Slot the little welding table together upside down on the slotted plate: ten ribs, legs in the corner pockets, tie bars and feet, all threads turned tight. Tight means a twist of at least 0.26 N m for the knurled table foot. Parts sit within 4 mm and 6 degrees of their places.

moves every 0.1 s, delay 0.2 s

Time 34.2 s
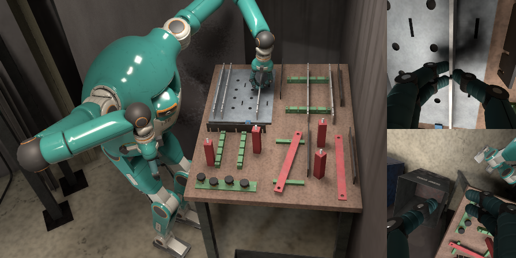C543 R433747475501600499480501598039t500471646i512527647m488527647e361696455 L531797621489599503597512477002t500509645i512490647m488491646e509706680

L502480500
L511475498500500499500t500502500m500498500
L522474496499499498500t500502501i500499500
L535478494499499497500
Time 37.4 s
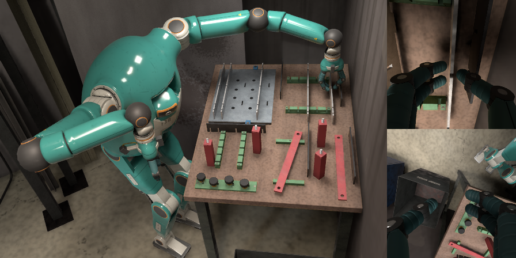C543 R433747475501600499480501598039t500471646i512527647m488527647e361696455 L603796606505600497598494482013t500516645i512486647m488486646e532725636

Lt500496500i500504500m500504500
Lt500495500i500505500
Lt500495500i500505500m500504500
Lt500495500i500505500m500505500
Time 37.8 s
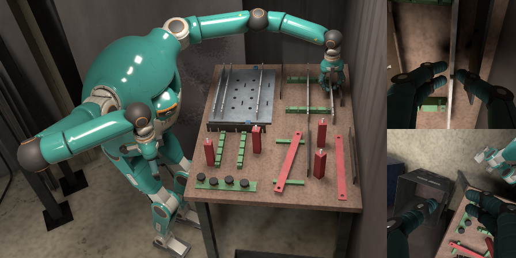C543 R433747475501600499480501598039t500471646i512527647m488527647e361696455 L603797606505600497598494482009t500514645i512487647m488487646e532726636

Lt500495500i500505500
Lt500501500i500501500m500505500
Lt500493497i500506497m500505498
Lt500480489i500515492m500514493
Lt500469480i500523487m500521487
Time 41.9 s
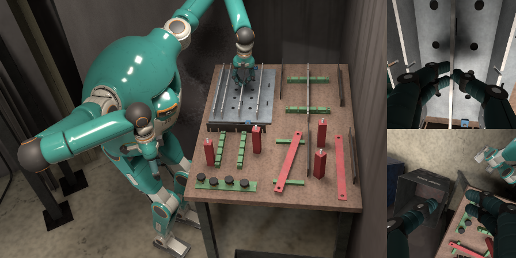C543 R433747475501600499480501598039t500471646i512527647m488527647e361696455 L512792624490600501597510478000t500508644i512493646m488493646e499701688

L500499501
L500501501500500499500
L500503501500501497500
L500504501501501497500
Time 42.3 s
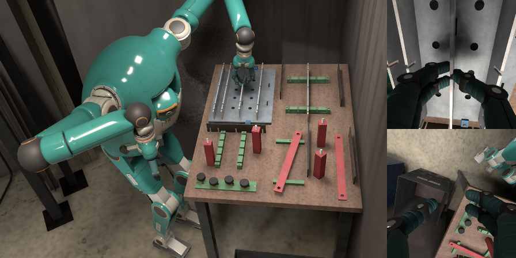C543 R433747475501600499480501598039t500471646i512527647m488527647e361696455 L512792625490600501597510478000t500508644i512492646m488493646e499701688

L500503501
L500503500
L499504499
L499504499
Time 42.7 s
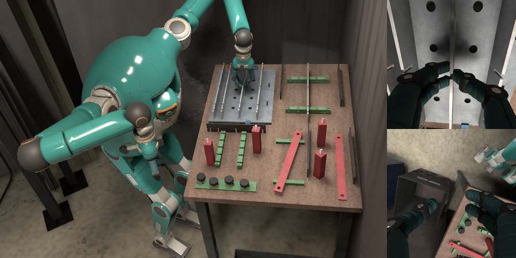C543 R433747475501600499480501598039t500471646i512527647m488527647e361696455 L513795625493600502597507477000t500508644i512492646m488493646e499701688

L500503500
hold
hold
hold
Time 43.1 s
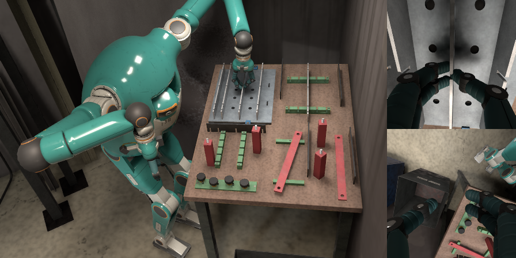C543 R433747475501600499480501598039t500471646i512527647m488527647e361696455 L512797625494600502597507477000t500508644i512492646m488493646e500702687

L500502500t500484492i500514493m500512494
L500503500t500501500i500501500m500501500
L500502500t500502500i500499500m500499500
Lt500503500i500498500m500498500
L500500500t500503500i500497500m500497500
L500497500t500503500i500496500m500496500
L500489500i500496500
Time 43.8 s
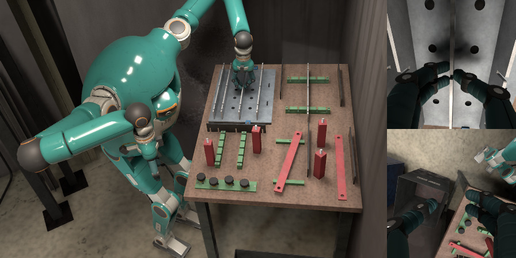C543 R433747475501600499480501598039t500471646i512527647m488527647e361696455 L512797625494600502597507477003t500510645i512490647m488491646e501702687

L502482500t500502500m500497500
L510477499
L520475497t500502501
L532477494
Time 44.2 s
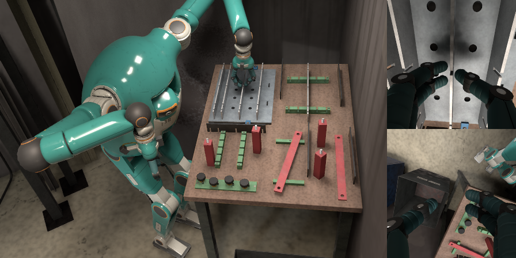C543 R433747475501600499480501598039t500471646i512527647m488527647e361696455 L513793625494600502597507477009t500513645i512486647m488487646e499701688

L542482492500499501500
L548487491
L550491490e523504482
L549494491500499500500
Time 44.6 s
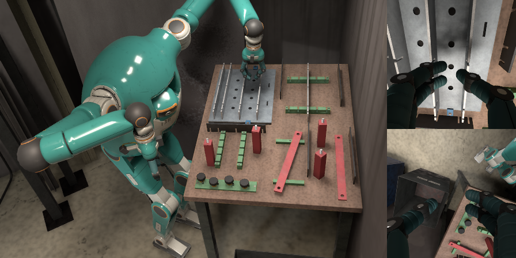C543 R433747475501600499480501598039t500471646i512527647m488527647e361696455 L523784623493600501597507477012t500515645i512486647m488486646e501701686

L550496491500499500500
L550501491
L550503491
L549505491500499500500
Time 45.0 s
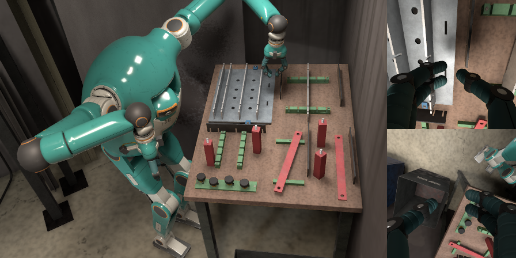C543 R433747475501600499480501598039t500471646i512527647m488527647e361696455 L547780618492600501597508479012t500515646i512486647m488486646e512703677

L548508492
L543514493
L536517494500499500500e517511470
L524518496e511511479
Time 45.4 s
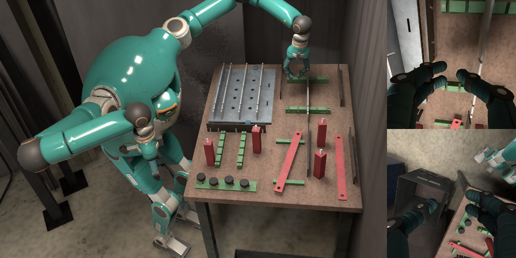C543 R433747475501600499480501598039t500471646i512527647m488527647e361696455 L569782613491600501597509480012t500515646i512486647m488486646e522708664

L512515498e506509489
L504510501
hold
L500501500
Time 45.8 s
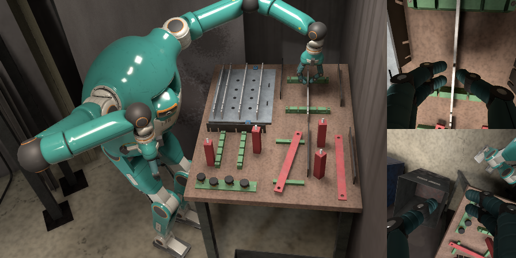C543 R433747475501600499480501598039t500471646i512527647m488527647e361696455 L580788610490599501598510480012t500515646i512486647m488486646e527714654

hold
L500501500
L500504501
L500509501
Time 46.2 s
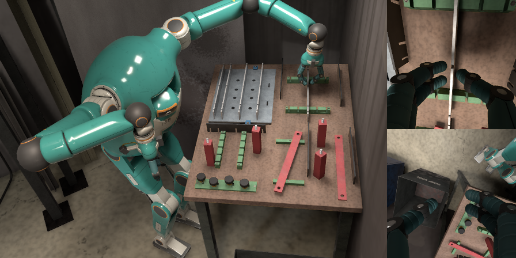C543 R433747475501600499480501598039t500471646i512527647m488527647e361696455 L580790610491600501598509480012t500515646i512486647m488486646e528714654

L500512500
L500513500
L500511500
L500508500
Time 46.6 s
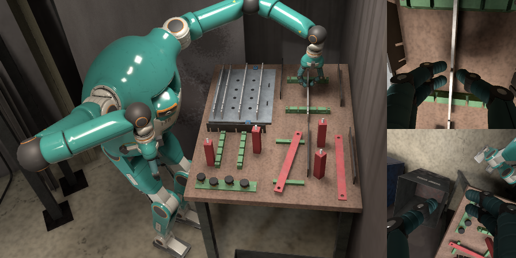C543 R433747475501600499480501598039t500471646i512527647m488527647e361696455 L580793611491600501598509480012t500515646i512486647m488486646e528715653

L500505500
hold
hold
Lt500495500i500505500m500503501
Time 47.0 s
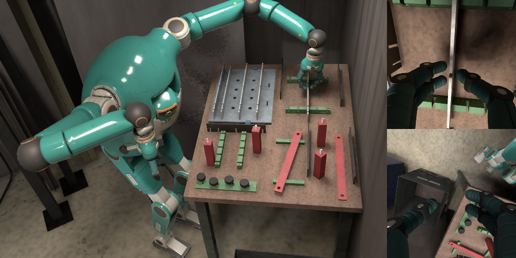C543 R433747475501600499480501598039t500471646i512527647m488527647e361696455 L580797611491600501598509480012t500515646i512486647m488486646e528717653

Lm500504501
Lt500495500i500505500m500505500
Lt500495500i500506500m500506500
L500499500t500495500i500506500m500506500
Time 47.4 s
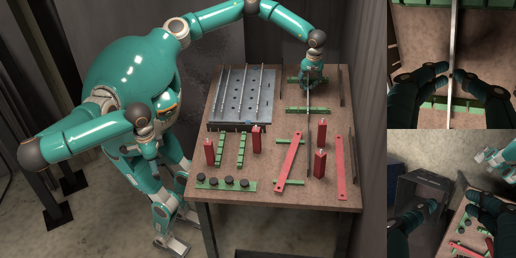C543 R433747475501600499480501598039t500471646i512527647m488527647e361696455 L580797611491600501598509480005t500511646i512489647m488489647e528717653

L500496500t500494497i500505498m500505498
L500492500t500482489i500514492m500514492
L501485500t500471480i500523486m500522486
L501479499500499499500t500468478i500525485m500524485
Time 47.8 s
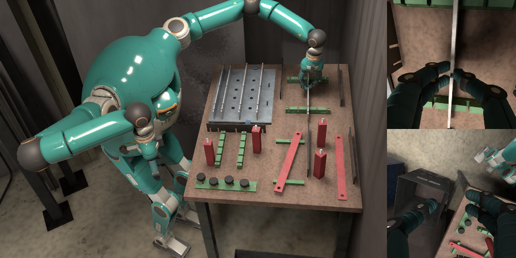C543 R433747475501600499480501598039t500471646i512527647m488527647e361696455 L580796611491600501598509480001t500510646i512492647m488492647e528717653

L500482499m500525486
L500491499500500500500
hold
hold
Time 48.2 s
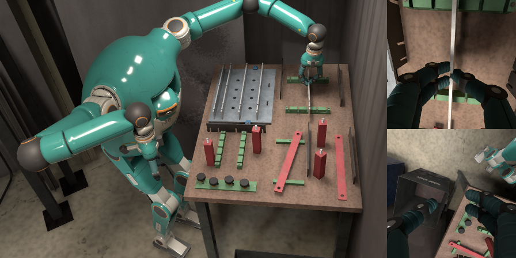C543 R433747475501600499480501598039t500471646i512527647m488527647e361696455 L580790611492600501598508481000t500508645i512493646m488493646e527714654

L494490501
L486482502
L474478505
L463479506
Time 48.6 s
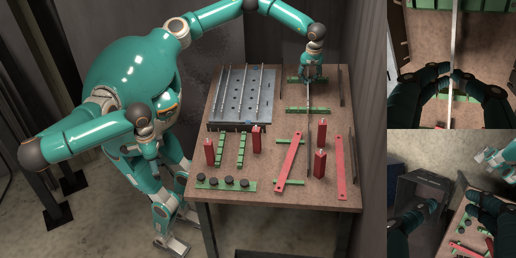C543 R433747475501600499480501598039t500471646i512527647m488527647e361696455 L580789611491600501598509481000t500508645i512493646m488493646e527713655

L454483508
L450489509
L448496509
L449503508499500500500
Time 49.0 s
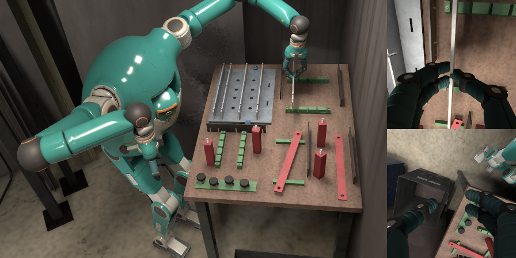C543 R433747475501600499480501598039t500471646i512527647m488527647e361696455 L562781614492600501598508481000t500508645i512493646m488493646e520707667

L457514507
L468521506
L482523503
L493519501
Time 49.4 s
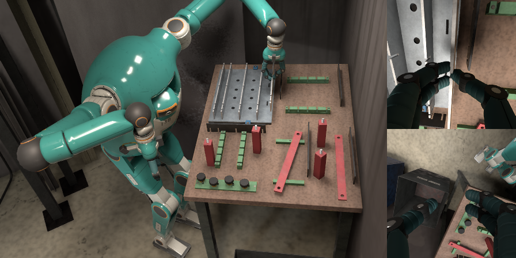C543 R433747475501600499480501598039t500471646i512527647m488527647e361696455 L542785618492600500598508481000t500508645i512493646m488493646e510704679

L499510500
hold
hold
hold
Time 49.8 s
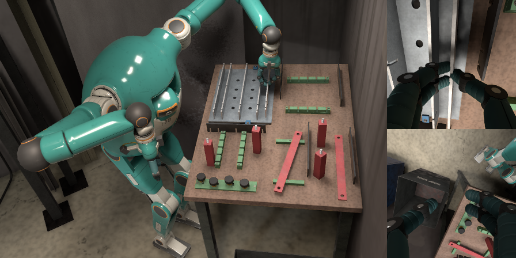C543 R433747475501600499480501598039t500471646i512527647m488527647e361696455 L539792619492600500598508481000t500508645i512493646m488493646e510705679

hold
L500500500500501501500
L500503500
L499504500
L499504499501501500500
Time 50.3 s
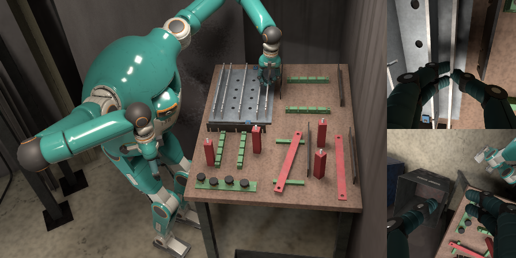C543 R433747475501600499480501598039t500471646i512527647m488527647e361696455 L539792619491600500598509480000t500508645i512493646m488493646e510705679

L500504499
L500504500500500500500
L499504501
hold
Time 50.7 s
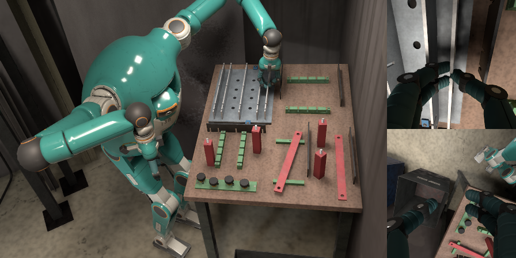C543 R433747475501600499480501598039t500471646i512527647m488527647e361696455 L539795619491600501597509480000t500507645i512493646m488493646e512706678

L500499499
hold
Lt500470480i500525485
L500501500t500477486i500520490m500519490
Lt500492496i500507497m500507497
Lt500501500i500499500m500499500
Lt500502500i500498500m500498500
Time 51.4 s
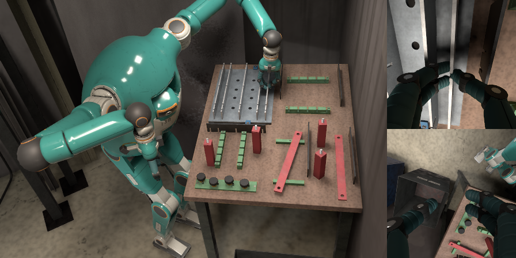C543 R433747475501600499480501598039t500471646i512527647m488527647e361696455 L539796619491600501597509480000t500508645i512492646m488493646e512707678

Lt500503500i500497500m500497500
L500499500t500504500i500496500m500496500
L500497500t500505500i500495500m500495500
L500490500i500497500
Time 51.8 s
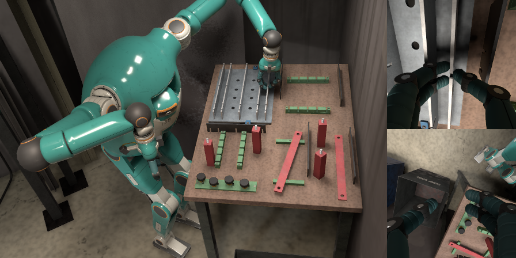C543 R433747475501600499480501598039t500471646i512527647m488527647e361696455 L539796619491600501597509480004t500511645i512489647m488490646e512707678

L501483501m500498500
L505480508
L510482516t500500501
L518486526
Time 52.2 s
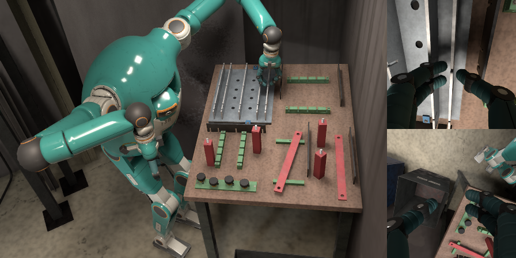C543 R433747475501600499480501598039t500471646i512527647m488527647e361696455 L539791620491600501597509480012t500515645i512486647m488486646e511706679

L523490534501499501500
L525496539
L525501539
L523507535
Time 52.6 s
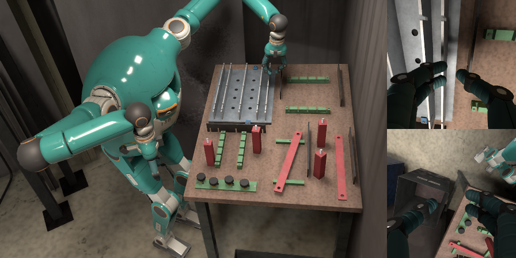C543 R433747475501600499480501598039t500471646i512527647m488527647e361696455 L548786632490599501598510480012t500515646i512486647m488486646e506703683

L519512529
L512514519
L507513509
L503508503
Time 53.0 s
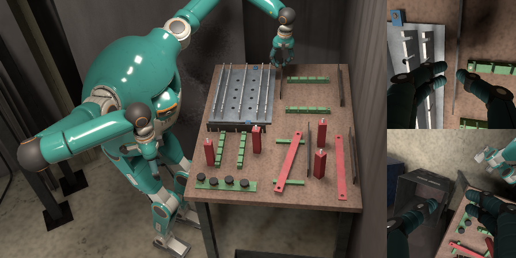C543 R433747475501600499480501598039t500471646i512527647m488527647e361696455 L557789646490599501598510481012t500515646i512486647m488486646e505704684

L500503501500499500500
hold
hold
L501506501
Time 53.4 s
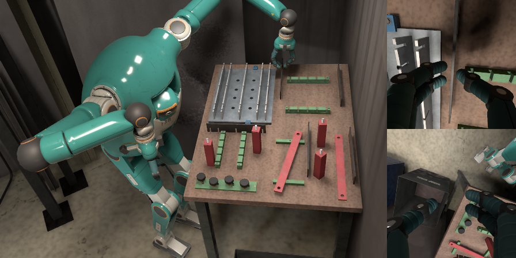C543 R433747475501600499480501598039t500471646i512527647m488527647e361696455 L559792647490599501598510481012t500515646i512486647m488486646e506705683

L501512502
L500514501
L500512500
L500511500
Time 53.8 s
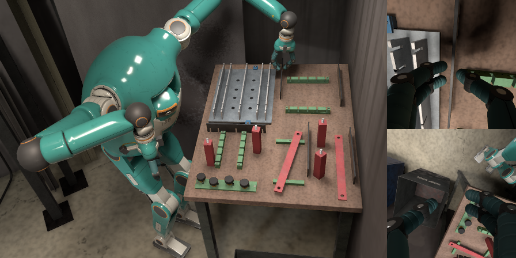C543 R433747475501600499480501598039t500471646i512527647m488527647e361696455 L559795647490599501598510481012t500515646i512486647m488486646e507706683

L500509500
hold
L500501500
Lt500495500i500504500m500504500
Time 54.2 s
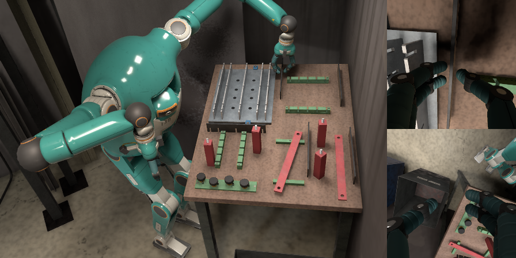C543 R433747475501600499480501598039t500471646i512527647m488527647e361696455 L559800647490599501598510481012t500515646i512486647m488486646e508707682

Lt500494500i500505500m500505500
Lt500494500i500505500
Lt500494500i500505500m500505500
Lt500499500i500503500m500505500
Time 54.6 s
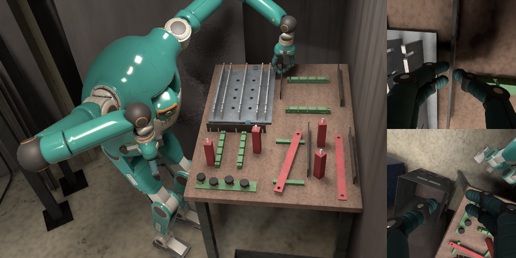C543 R433747475501600499480501598039t500471646i512527647m488527647e361696455 L559800647490599501598510482004t500511646i512489647m488489647e508707682

L500496500t500493497i500505498m500504498
L500492500t500481489i500515493m500513493
L501485500t500469480i500523487m500522488
L501480500t500468477i500526485m500524486
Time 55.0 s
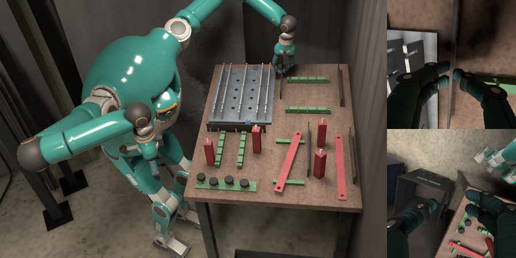C543 R433747475501600499480501598039t500471646i512527647m488527647e361696455 L559799647490599501598510481001t500509646i512491647m488491647e508707682

L500485500t500468478m500525486
L500493499t500469479
hold
L500498500
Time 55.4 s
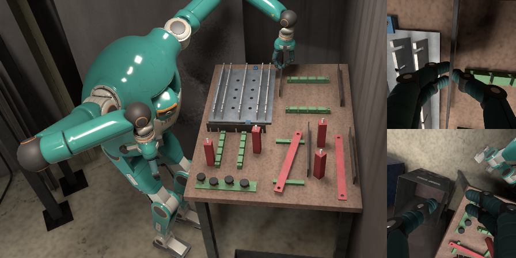C543 R433747475501600499480501598039t500471646i512527647m488527647e361696455 L559793647490599501598510482000t500507645i512492646m488492646e507705683

L500497500
L499488500
L499477500499501500500
L498466501499507500500
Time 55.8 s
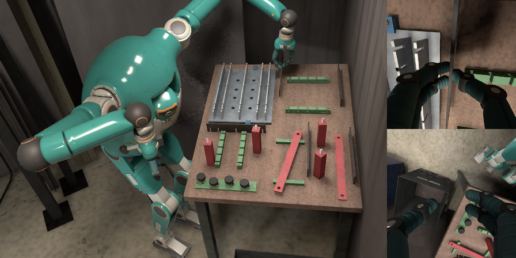C543 R433747475501600499480501598039t500471646i512527647m488527647e361696455 L559793647490599501598510481000t500507645i512492646m488492646e507705683

L495460501499513500500
L492463503499516500500
L489471504498517501500
L487479505498518501500
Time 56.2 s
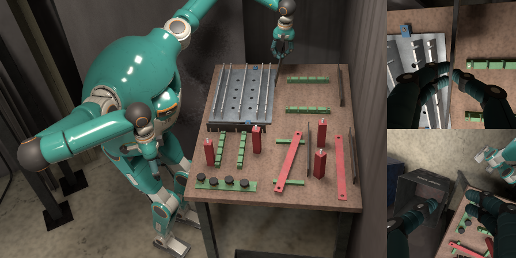C543 R433747475501600499480501598039t500471646i512527647m488527647e361696455 L557778648491600502594509469000t500507645i512492646m488492646e503702686

L486484505498518501500
L486489506499518501500
L485492506499518501500
L484496506499518502500
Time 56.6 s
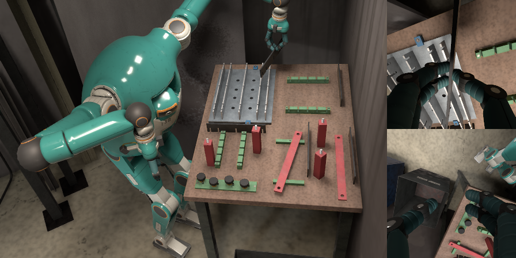C543 R433747475501600499480501598039t500471646i512527647m488527647e361696455 L552770650491600502582509444000t500507645i512492646m488492646e496698689

L485498506498518502500
L485500506498519502500i500525487m500526485
L484501506499519501500e486499507
L484503506499518501500
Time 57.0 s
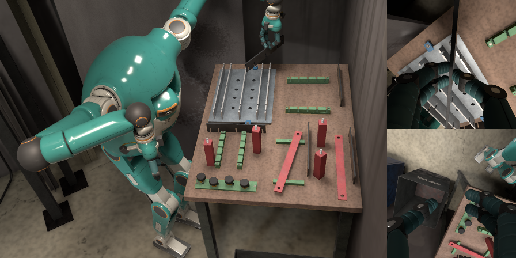C543 R433747475501600499480501598039t500471646i512527647m488527647e361696455 L545769653490599503564509423000t500507645i512492646m488492646e491696692

L484504506499518502500
L484505506500518502500
L485506506499518502500
L485508506499518502500
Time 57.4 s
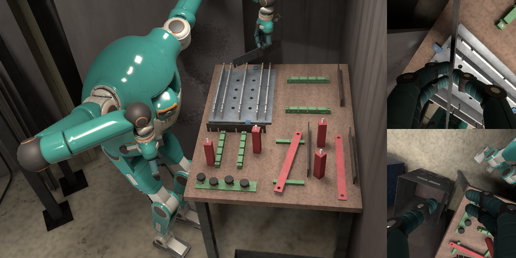C543 R433747475501600499480501598039t500471646i512527647m488527647e361696455 L539771656490599505543509410000t500507645i512492646m488492646e485695694

L485509506500518502500
L486510505500518502500
L488511505500518502500
L489511504500517502500
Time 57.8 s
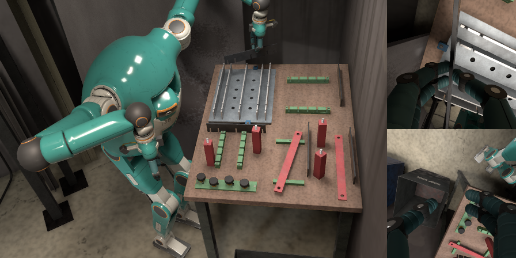C543 R433747475501600499480501598039t500471646i512527647m488527647e361696455 L532775659490599508513509401000t500507645i512492646m488492646e481694696

L491510502500515502500e497502502
L494508502500511501500
L498506501500508501500
L499502500500504501500
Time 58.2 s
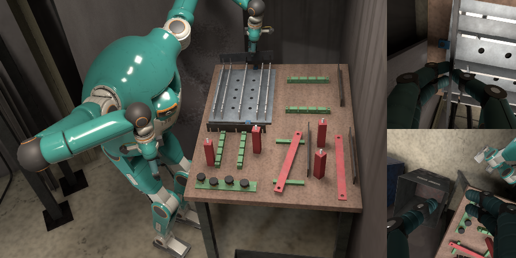C543 R433747475501600499480501598039t500471646i512527647m488527647e361696455 L528780661490599510491509401000t500507645i512492646m488492646e479693696

hold
hold
L500499500
L500501499
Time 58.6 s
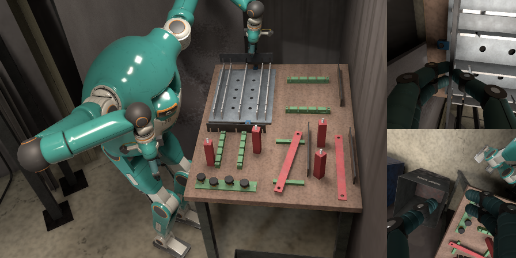C543 R433747475501600499480501598039t500471646i512527647m488527647e361696455 L527782661491599511483509402000t500507645i512492646m488492646e479694697

L500503499500501500500
L500504498
L500504499
L500504499
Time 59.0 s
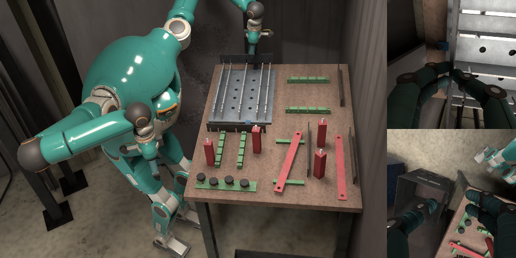C543 R433747475501600499480501598039t500471646i512527647m488527647e361696455 L527783661491599511482509402000t500507645i512492646m488492646e479694696

L500504500t500470480m500527484
L500505500
L500504500
L500504500
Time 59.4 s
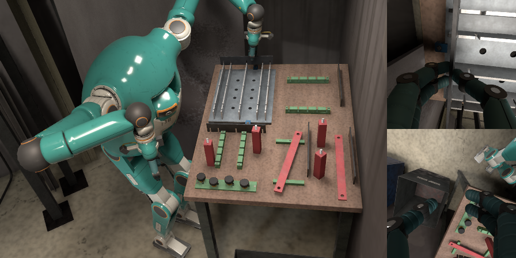C543 R433747475501600499480501598039t500471646i512527647m488527647e361696455 L527786661491599511482509402000t500507645i512492646m488492646e480694696

L500504500
L500504500
L500504500
L499504500
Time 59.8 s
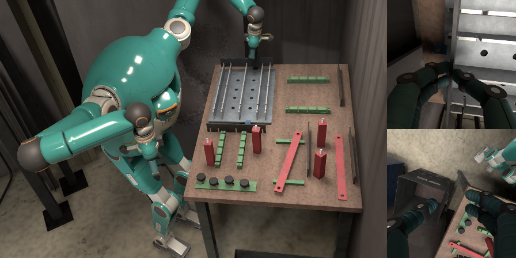C543 R433747475501600499480501598039t500471646i512527647m488527647e361696455 L527788661491599511482509402000t500507645i512492646m488492646e482694696

L500504499
L500505499
L500505500
L500504500
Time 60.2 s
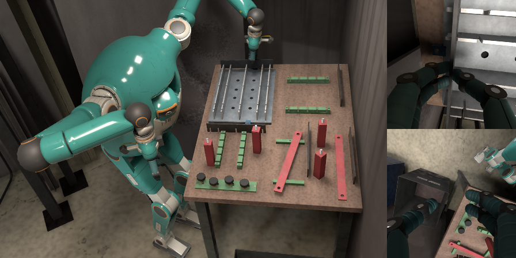C543 R433747475501600499480501598039t500471646i512527647m488527647e361696455 L527791661491599511482509402000t500507645i512492646m488492646e483695695

L500504500
L500504500
L500504500
L500504500
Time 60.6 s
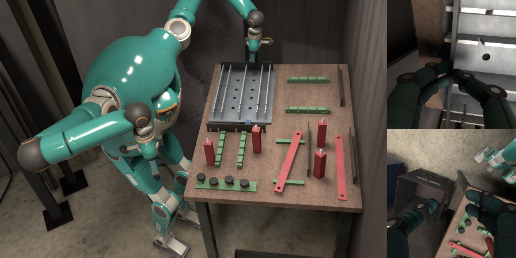C543 R433747475501600499480501598039t500471646i512527647m488527647e361696455 L527793661491599511482509402000t500507645i512492646m488492646e484695695

L500504500
L500504500
L500504500
L499503500
